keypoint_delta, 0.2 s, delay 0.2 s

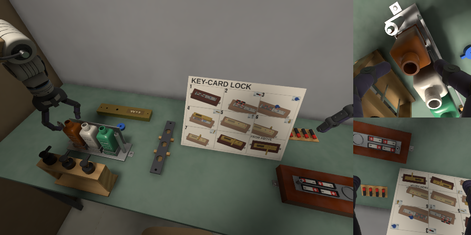R 371 259 197, 0 100 0, -100 0 5, 126, tips 0 -74 146, 0 74 147. L -404 470 387, 1 100 -1, 63 0 77, 54, tips 0 36 146, 0 -35 146. Base. Head 3 49. Camera 634, 0 75 66, 100 0 0

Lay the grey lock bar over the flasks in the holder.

R500500500 L584467494511501497481501515t500501500i500499500 B500500500
